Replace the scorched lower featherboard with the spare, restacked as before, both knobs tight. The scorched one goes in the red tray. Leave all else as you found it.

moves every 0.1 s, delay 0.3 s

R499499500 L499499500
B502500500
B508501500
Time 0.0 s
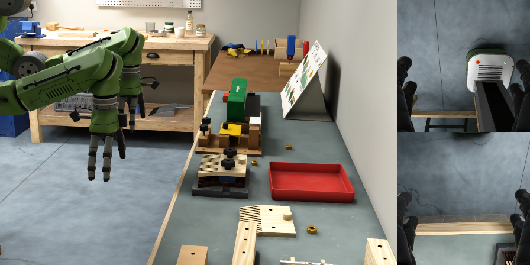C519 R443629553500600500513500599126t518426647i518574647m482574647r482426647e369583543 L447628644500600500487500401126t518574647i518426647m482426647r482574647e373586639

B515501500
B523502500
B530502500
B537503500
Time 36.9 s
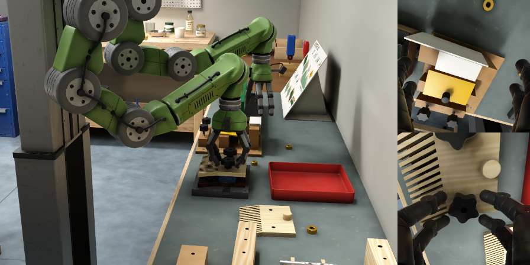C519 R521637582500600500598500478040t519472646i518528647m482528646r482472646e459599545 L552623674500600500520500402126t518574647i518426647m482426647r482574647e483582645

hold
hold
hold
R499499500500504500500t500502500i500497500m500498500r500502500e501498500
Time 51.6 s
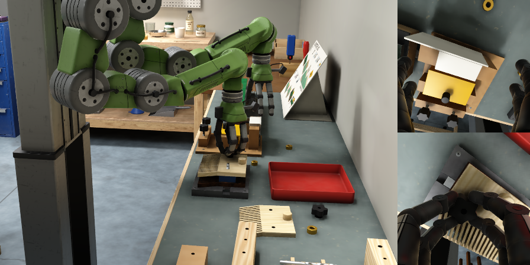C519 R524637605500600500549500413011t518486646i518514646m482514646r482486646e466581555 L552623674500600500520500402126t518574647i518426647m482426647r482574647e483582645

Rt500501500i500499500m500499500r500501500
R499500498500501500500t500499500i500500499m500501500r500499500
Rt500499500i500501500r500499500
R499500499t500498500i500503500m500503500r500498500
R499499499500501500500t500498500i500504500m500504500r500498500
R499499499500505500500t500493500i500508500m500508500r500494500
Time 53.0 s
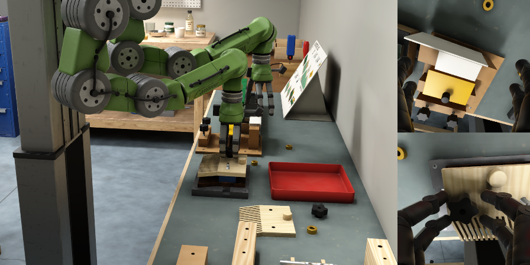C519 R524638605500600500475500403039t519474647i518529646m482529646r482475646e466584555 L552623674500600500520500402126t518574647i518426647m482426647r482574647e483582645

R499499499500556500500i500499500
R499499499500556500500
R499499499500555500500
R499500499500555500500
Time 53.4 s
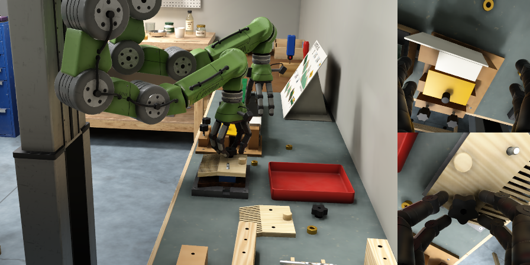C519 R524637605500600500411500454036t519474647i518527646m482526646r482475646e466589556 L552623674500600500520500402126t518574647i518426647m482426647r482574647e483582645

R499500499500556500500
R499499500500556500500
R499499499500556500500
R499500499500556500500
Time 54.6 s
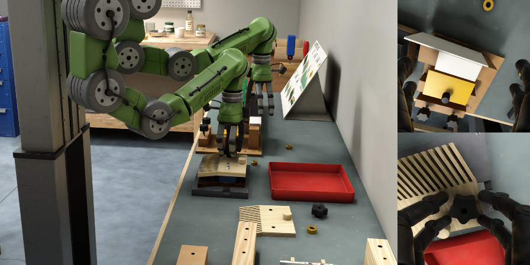C519 R524638605500600500544500590036t519474647i518526646m482526646r482474646e468598557 L552623674500600500520500402126t518574647i518426647m482426647r482574647e483582645

R499499499500533500500
hold
hold
hold
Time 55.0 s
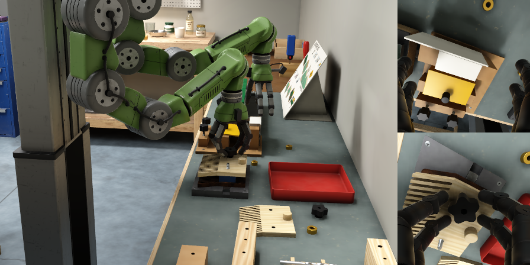C519 R524637605500600500596500529036t519474647i518526646m482526646r482474646e468599557 L552623674500600500520500402126t518574647i518426647m482426647r482574647e483582645

Rt500505500i500495500m500495500r500505500
Rt500511500i500489500m500489500r500511500
Rt500503499i500495499m500495499r500505499
R499500499500499500500t500512496i500482494m500482494r500518494
Rt500522490i500468484m500469484r500531484
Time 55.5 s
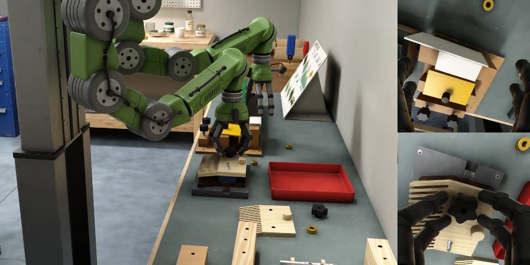C519 R524637605500600500598500519034t519475646i518525646m482525646r482475646e468599557 L552623674500600500520500402126t518574647i518426647m482426647r482574647e483582645

R498499499500496500500t500528487i500461478m500463479r500537479
R499498499501477499500t500518492i500473487m500477489r500527486
R499498500501456500500t499514494i500476489m500481492r500524489
R499498500500446500500t499515493i500475488m500480491r500524488
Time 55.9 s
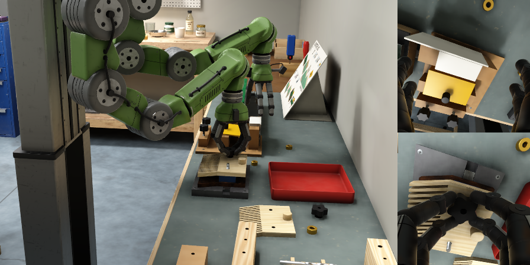C519 R524638605500600500598500520011t519486644i518514644m482511643r482487644e468599557 L552623674500600500520500402126t518574647i518426647m482426647r482574647e483582645

R499498500500445500500t499516492i500472486m500478489r500526486
R499499500500444500500t499519491i500470484m500475487r500529484
R498499499500444500500m500476487
R498499499500444500500t499517492i500473486m500478489r500526487
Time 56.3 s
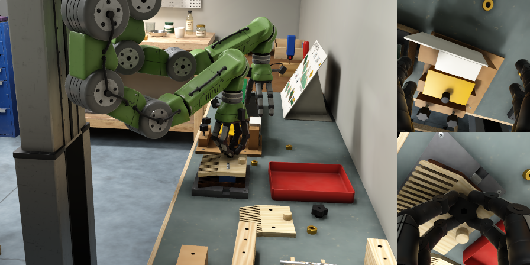C519 R524638605500600500574500568010t519488644i518514645m482510644r482488644e468597557 L552623673500600500520500402126t518574647i518426647m482426647r482574647e483582645

R498499499500444500500t499516493i500474487m500479490r500524488
R498499499500444500500t499514493i500476488m500481491r500522489
R498499499500444500500t499513494i500478489m500483492r500521490
R498499499500444500500t499512494i500479490m500484493r500519491
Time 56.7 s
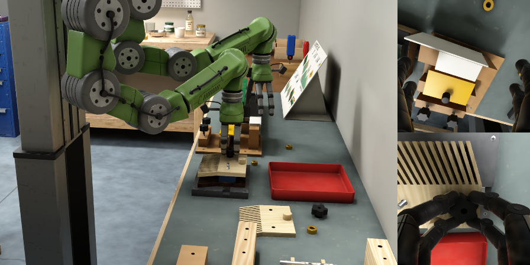C519 R524638605500600500499500600009t519488645i518514645m482510644r482488644e467594556 L552623674500600500520500402126t518574647i518426647m482426647r482574647e483582645

R498499499500444500500t499512495i500480491m500485494r500518492
R498499499500444500500t499511495i500481492m500486494
R498499498500444500500r500518492
R498499498500444500500t500511495i500482492m500487494r500517492
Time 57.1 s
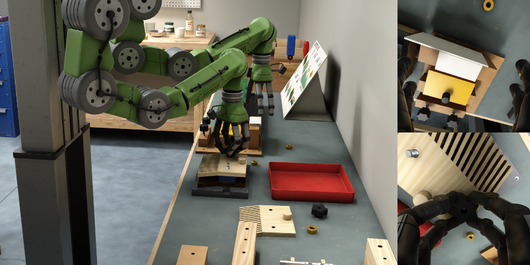C519 R524637605500600500432500574010t519488645i518514645m482511644r482488645e467591556 L552623674500600500520500402126t518574647i518426647m482426647r482574647e483582645

R498499498500444500500t500510496m500487495r500516493
R499499498500444500500i500483493m500488495
R499499498500444500500t499510496
R499499498500444499500i500484493m500489495r500515493
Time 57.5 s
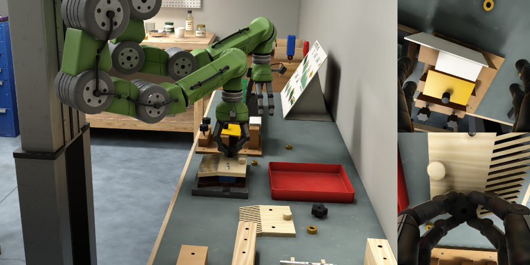C519 R524637606500600500401500489010t519487645i518514645m482511644r482488645e466587555 L552623674500600500520500402126t518574647i518426647m482426647r482574647e483582645

R499500498500444499500t499509496m500490496r500515494
R499499498500444500500i500485494r500514494
R499499498500444500500
R499500498500444500500m500491496e500498500
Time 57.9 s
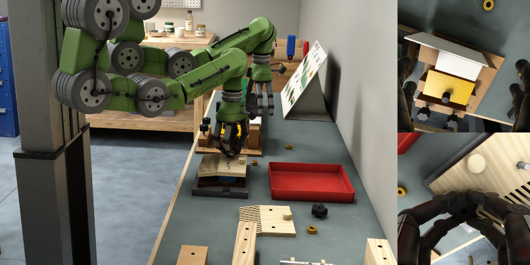C519 R524637606500600500442500419011t519487645i518514645m482511644r482487645e466584555 L552623674500600500520500402126t518574647i518426647m482426647r482574647e483582645

R499499498500448500500
R500499499500467500500
hold
hold
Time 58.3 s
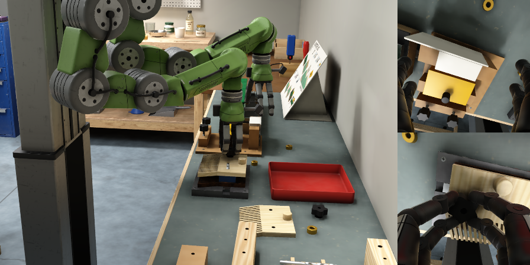C519 R523637605500600500521500402011t519487645i518514645m482511645r482487645e465581555 L552623674500600500520500402126t518574647i518426647m482426647r482574647e483582645

hold
Rt500504498i500493497m500495498r500507497
Rt501500500i500499500m500499500r500501500
Rt500499500i500501500m500501500r500499500
R499500499t500499500i500502500m500502500r500499500
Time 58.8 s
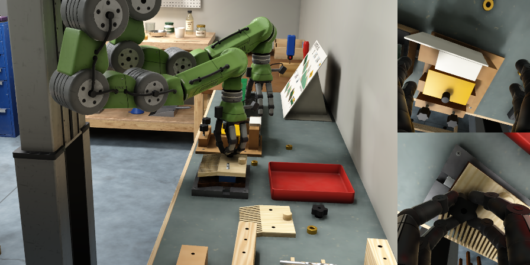C519 R524637605500600500548500413012t519486645i518515646m482512645r482486645e466580555 L552623674500600500520500402126t518574647i518426647m482426647r482574647e483582645

R499500499500501500500t499498500i500502500m500503500r500498500
R499500499500505500500t500497500i500503500m500504500r500498500
R499500499500524500500t499490500i500511500m500512501r500490500
R499499499500544499500t500491501i500513501m500515502r500490501
R499499498500554500500i500515502m500517503
R499500498500555500500i500507501m500508501
R499500499500556500500t500499500i500500501m500501500
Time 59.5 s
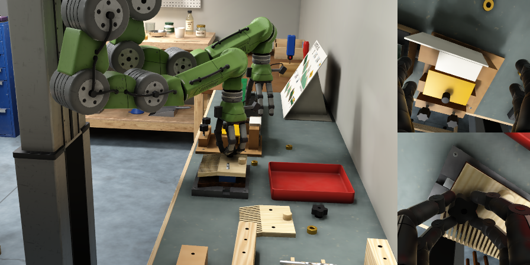C519 R524637606500600500535500406019t519481646i518516645m482515644r482482646e466581555 L552623674500600500520500402126t518574647i518426647m482426647r482574647e483582645

R499499500500556500500i500497500m500497500
R499499500500556500500
R499499499500556500500
R499499499500556500500
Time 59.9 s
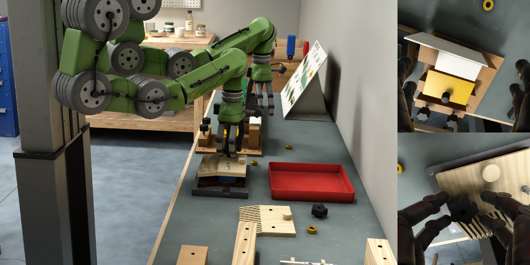C519 R524637605500600500456500410038t519475647i518529647m482529646r482475647e466585555 L552623674500600500520500402126t518574647i518426647m482426647r482574647e483582645

R499500499500556500500
R499500499500556500500
R498499499500556500500
R499500499500555500500
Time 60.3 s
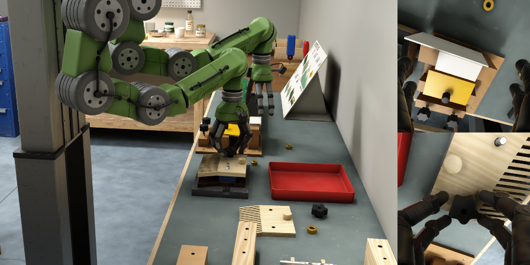C519 R524637605500600500404500473036t519474646i518526647m482526647r482475647e466590556 L552623674500600500520500402126t518574647i518426647m482426647r482574647e483582645

R499500500500555500500
R499499499500556501500
R499499499500556500500
R499500499500556500500
